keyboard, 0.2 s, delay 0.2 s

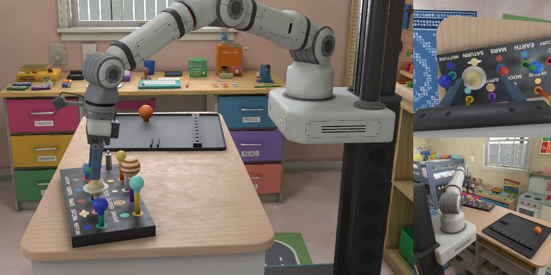R -251 427 1130, -13 99 -3, -25 0 97, 70. Base. Camera 553, 0 30 95, 100 -1 0

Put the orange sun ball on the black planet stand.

> d1 r2 w47 q4
